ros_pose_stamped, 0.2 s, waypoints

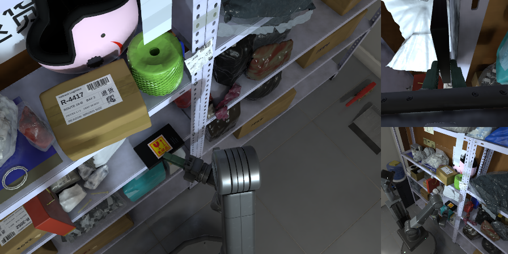R 149 474 956, -47 88 0, 0 0 -100, 19. Camera -12 155 2102, 23 29 -93, 79 -62 1
pose: {position: {x: 0.1494, y: 0.4738, z: 0.9560}, orientation: {x: -0.687, y: -0.173, z: 0.173, w: 0.685}}
gripper: {position: 0.0194}

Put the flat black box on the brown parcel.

pose: {position: {x: 0.1478, y: 0.4675, z: 0.9682}, orientation: {x: -0.683, y: -0.171, z: 0.169, w: 0.689}}
gripper: {position: 0.0000}
